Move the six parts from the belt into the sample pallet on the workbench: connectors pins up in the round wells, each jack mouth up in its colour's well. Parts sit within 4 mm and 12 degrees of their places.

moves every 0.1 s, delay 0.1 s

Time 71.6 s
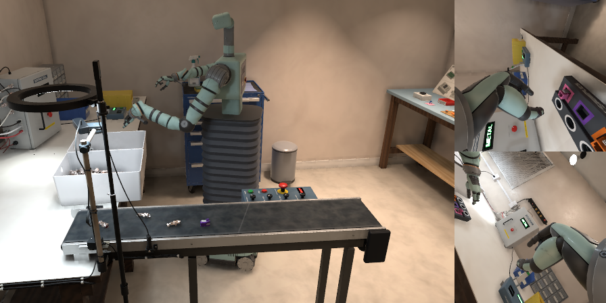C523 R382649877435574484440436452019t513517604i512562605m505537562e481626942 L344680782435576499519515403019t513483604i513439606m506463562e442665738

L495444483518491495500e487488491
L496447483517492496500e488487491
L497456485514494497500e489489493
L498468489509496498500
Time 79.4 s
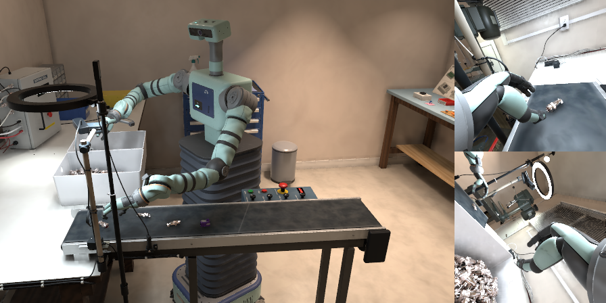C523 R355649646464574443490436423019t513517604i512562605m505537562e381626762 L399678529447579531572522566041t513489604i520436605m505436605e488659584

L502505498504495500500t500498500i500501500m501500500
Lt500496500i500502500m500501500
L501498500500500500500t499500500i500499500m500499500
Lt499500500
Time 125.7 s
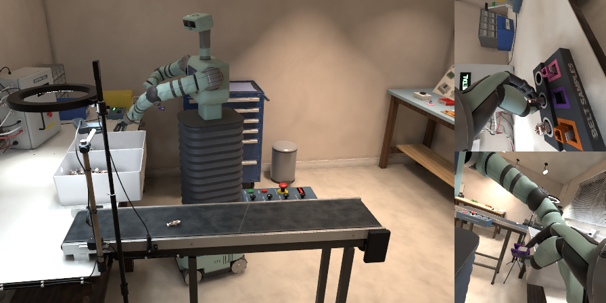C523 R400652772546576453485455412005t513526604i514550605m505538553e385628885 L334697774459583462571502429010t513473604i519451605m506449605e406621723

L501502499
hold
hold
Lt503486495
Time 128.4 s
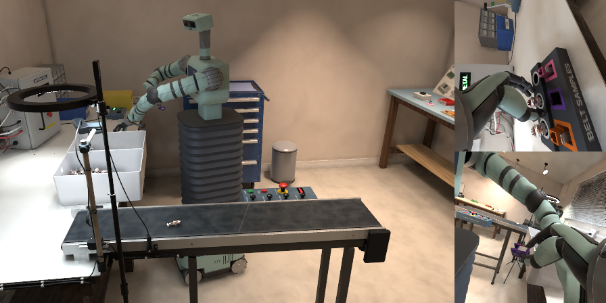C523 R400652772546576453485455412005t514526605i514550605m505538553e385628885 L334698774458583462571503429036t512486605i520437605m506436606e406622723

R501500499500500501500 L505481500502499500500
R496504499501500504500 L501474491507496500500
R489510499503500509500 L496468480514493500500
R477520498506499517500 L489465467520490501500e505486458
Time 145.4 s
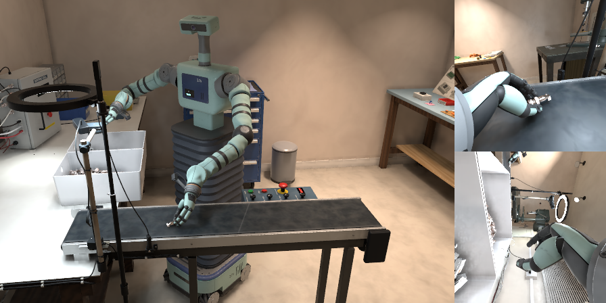C523 R347649681438561451535465413019t513517605i513561605m505537562e353637794 L452690540445575463460516590015t513477605i520450606m506449607e515641630

Lt501484495i499506497m499509495
L501498501t502478493i498509496m499511495
L501496501t502480493
L501489501t502483494
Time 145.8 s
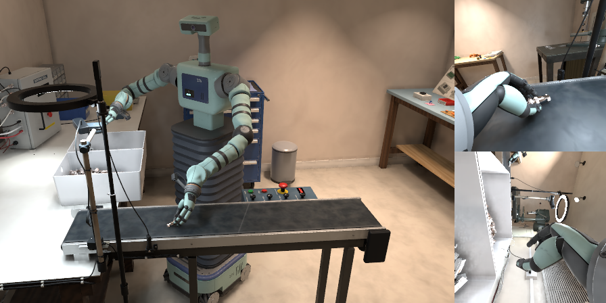C523 R347650681438561451535465413019t513517605i513561605m505537562e353637794 L452690540445575463460516590012t513475604i520451605m505450605e515641630

L500480502500501499500t501486496i499508498m500508497e508489495
L498469504498503497500i499506498e511485493
L494460506495506495500e513483494
L492451508491508492500t500486495m500509496e513481493
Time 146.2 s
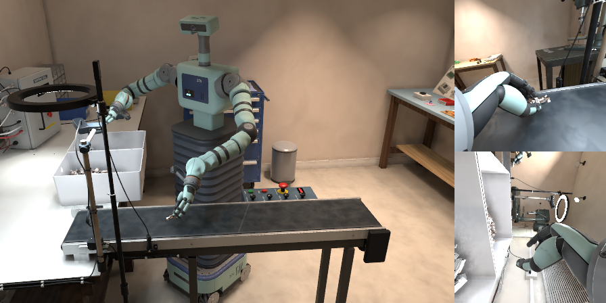C523 R347649681438561451535465413019t513517605i513561605m505537562e353637794 L451680541447576463464519591010t514474604i519452605m505451606e518637629

L491446509489509489500t501483494i499507497e513479493
L490446510489508490500t501481493m499510495e510479493
L491449509491506493500i499508497m499511495e508480495
L494461507494504497500e504485496
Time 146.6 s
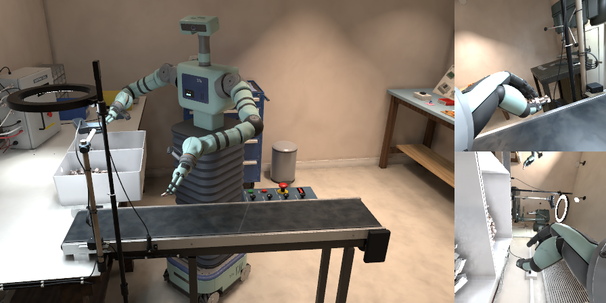C523 R347649681438561451535465413019t513517605i513561605m505537562e353637794 L447655545454577456480539590010t514474604i520452605m505451605e525626625

L496474505496503499500t500484495i499506498m500509496
L498487503t500486495i499505498
Lt500487496m500508496
hold
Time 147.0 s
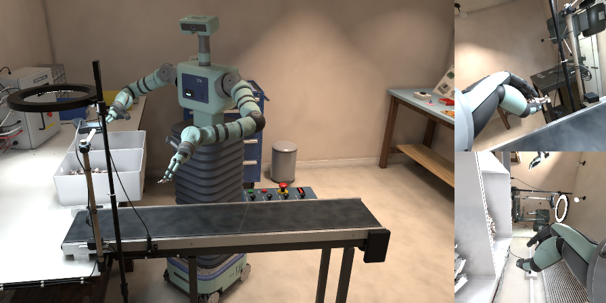C523 R347650681438561451535465413019t513517605i513561605m505537562e353637794 L445648546453576455482542589010t514474604i520453605m505451606e526623625

hold
hold
B499499496
B497496489
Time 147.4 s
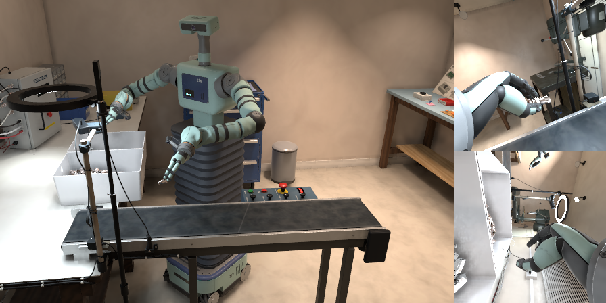C523 R347650681438561451535465413019t513517605i513561605m505537562e353637794 L445648546453576455483542589010t513475604i520453605m506451605e526623625

B495493481
B493490474
B490487466
B488485459
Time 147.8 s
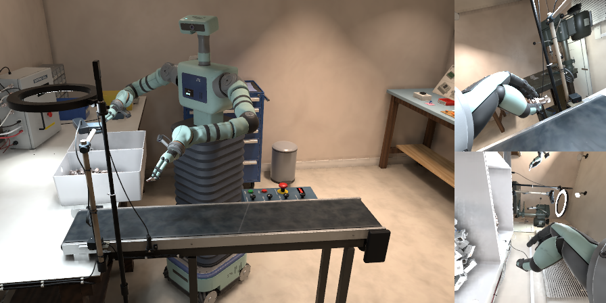C523 R343649693435561455529466411019t513517605i513561605m505537562e356637804 L432649551450576458488542590010t513475604i520453605m506451605e519623625

B486483452
B485481446
B483479440
B481477435
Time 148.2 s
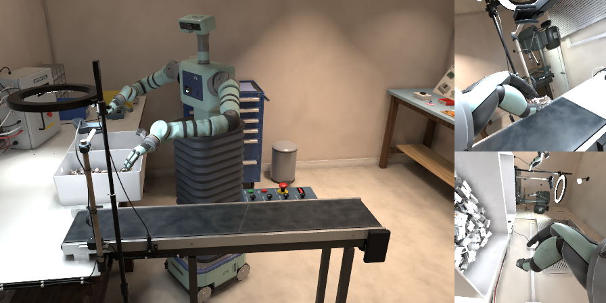C523 R335649723428561466515465407019t513517605i513561605m505537562e365637829 L401648569444576466502542591010t513475604i520453605m506451605e501623628

B480475431
B479474427
B477473423
B476472420
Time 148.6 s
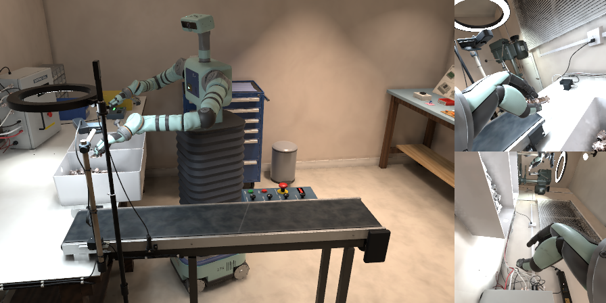C523 R333650772422561485491465407019t513517605i513561605m505537562e391637871 L359649607438576481525542587010t513475604i520453605m506451605e468623641

B476472420
B476471419
B476471418
B476472419
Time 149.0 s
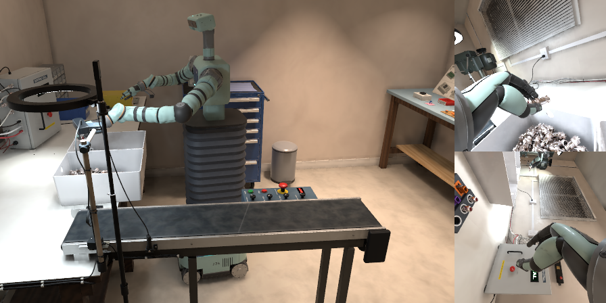C523 R342649815421561502471465411019t513517605i513561605m505537562e415637895 L332648648435576495543542580010t513475604i520453605m506451605e447623655

B476472420
B477473423
B478474426
B479475429
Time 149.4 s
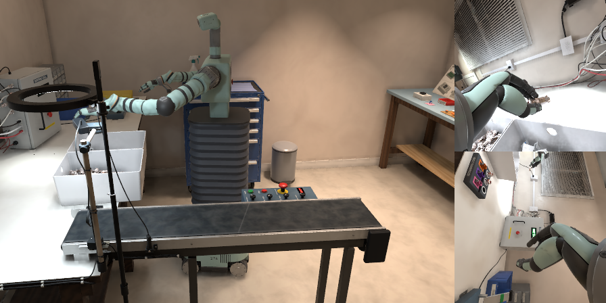C523 R362650859424561521451465420019t513517605i513561605m505537562e453637919 L312648700436576511561542567010t513475604i520453605m506451605e426623678

B481476433
B482478438
B484480444
Lt501485496i499504499 B486482450
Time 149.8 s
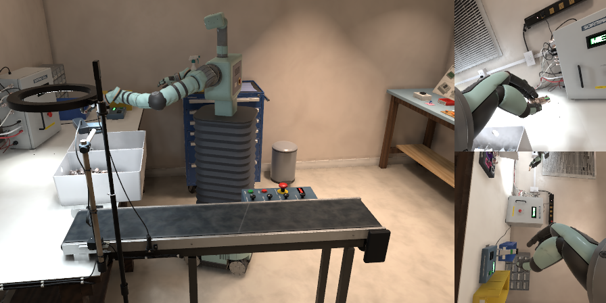C523 R387650891429561536436465432019t513517605i513561605m505537562e488637932 L305648745439576523573542553010t513475604i520453605m506451605e412623702

B487485456
B489487463
B492489470
B494492478
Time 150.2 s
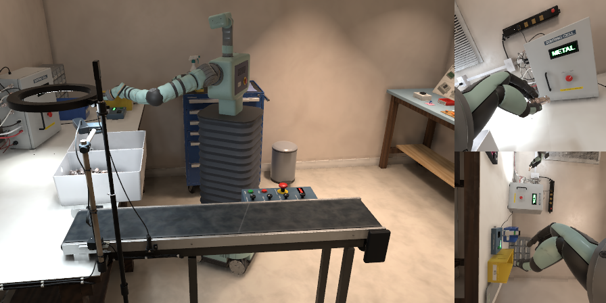C523 R405649908434561545427465441019t513517605i513561605m505537562e513637936 L306648774443576531579542543010t513474605i520452605m506451605e406623719

B496495486
hold
hold
hold
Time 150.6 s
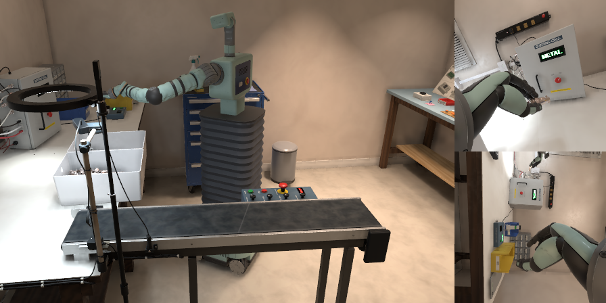C523 R411650913436561547425465443019t513517605i513561605m505537562e522637937 L307648782444576533581542541010t513474605i520452605m506451605e404623725

hold
hold
hold
hold
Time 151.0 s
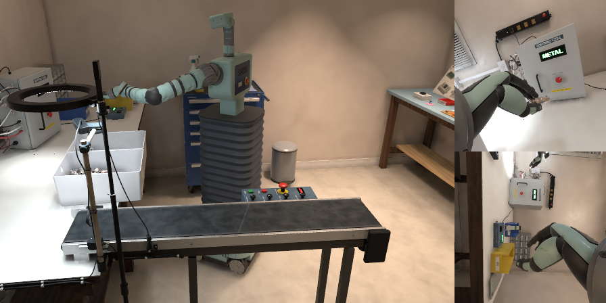C523 R410650912436561547425465443019t513517605i513561605m505537562e522637937 L306648781444576533581542541010t513474605i520452605m506451605e404623725

hold
hold
L503502500497501498500
L506506501492503495500
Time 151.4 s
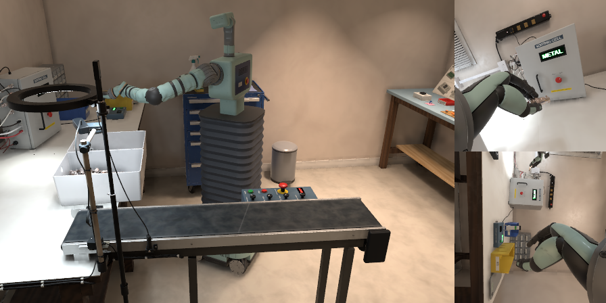C523 R410650912436561547425465443019t513517605i513561605m505537562e522637937 L307649781444576533581542540010t513474605i520452605m506451605e404623725

L510512502486506492500
L514518503482508489500
L516522503479510486500t502484494i499506498m499509496
L516525503478511485500t502482493m499510495
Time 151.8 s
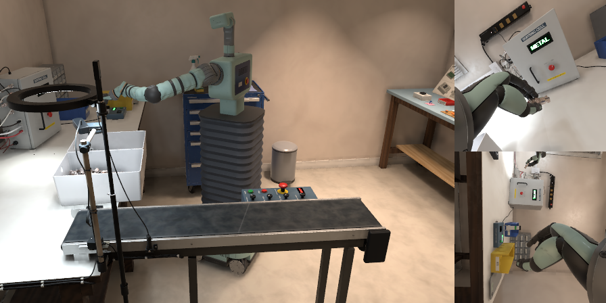C523 R410649912436561547425465443019t513517605i513561605m505537562e522637937 L312658782461591515591536519010t514474605i520452605m506451605e403620726

L517527504478511485500t502480492i499507497m499511495
L518528505478511485500
L518527505479512485500i498508497
L519525504479513485500
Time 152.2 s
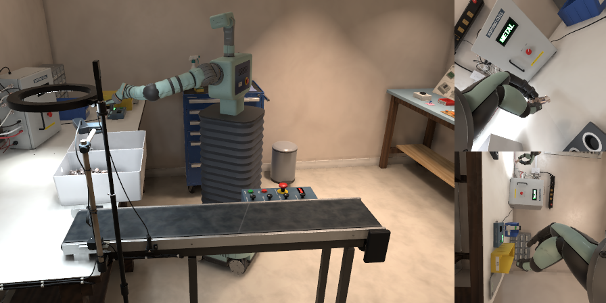C523 R410650912436561547425465443019t513517605i513561605m505537562e522637937 L320671783483598488598516493009t514474604i520452605m506451606e400619731

L521524503480513485500
L521520502482512486500e494498514
L516514502487509490500e495499512
L510508501492506494500
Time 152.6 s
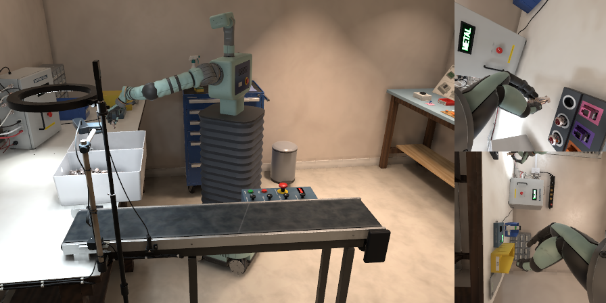C523 R410650912436561547425465443019t513517605i513561605m505537562e522637937 L329681784497593464596493474009t514474604i519452605m506451606e398620736

L506503500496503496500t500484494i499506497m498510495
Lt500487496i499505498m498508496
hold
hold
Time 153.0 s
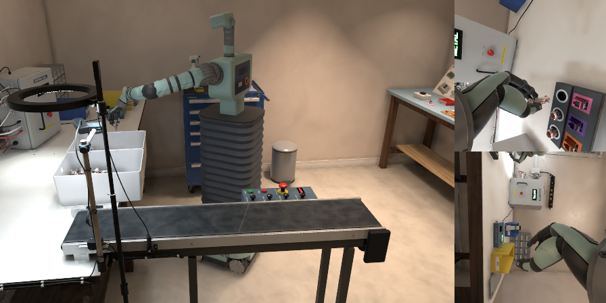C523 R410650912436561547425465443019t513517605i513561605m505537562e522637937 L330682784499592461595489472010t514474604i519452605m505451605e398620737

hold
hold
hold
L501504502497500500500
L502509504495501500500
